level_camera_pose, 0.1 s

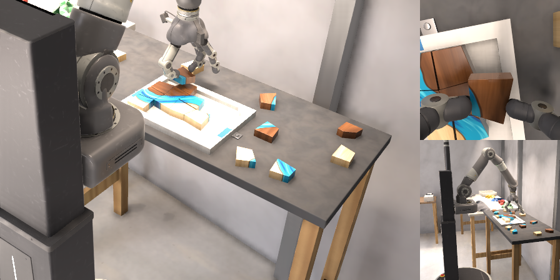R 0 855 1479, 0 100 0, 74 0 68, 37, tips 0 -32 158, 30 95 176, 0 28 160, -30 97 175. Base. Camera 926, 5 59 81, 100 -9 0
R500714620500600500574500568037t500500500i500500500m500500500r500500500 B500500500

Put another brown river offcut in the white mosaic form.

R511715613501600500556500583022t500506497i500499500m500490495r500498501
